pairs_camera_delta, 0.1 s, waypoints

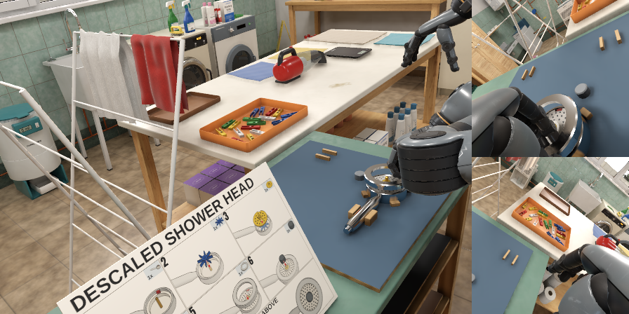R 482 -232 1007, 13 88 46, -65 -28 71, 96, tips 17 -13 122, 29 106 123, 6 107 125, -18 107 121. L 430 38 1024, 7 88 47, 99 1 -17, 12, tips 16 -32 124, 25 -60 125, 6 -61 125, -14 -43 56. Base. Camera 633, -13 -88 -46

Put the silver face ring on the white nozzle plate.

R: position x=+0 y=+0 z=+0 | L: position x=-1 y=+4 z=+2 rotation rx=+0.0 ry=-0.9 rz=-0.3 grip=-12 thumb thumb_x=+3 thumb_y=-17 thumb_z=-6 index index_x=-1 index_y=+9 index_z=-3 middle middle_x=+0 middle_y=+8 middle_z=-4 ring ring_x=+0 ring_y=+0 ring_z=+0 | base forward=+1 left=+0 turn_left=+0.0
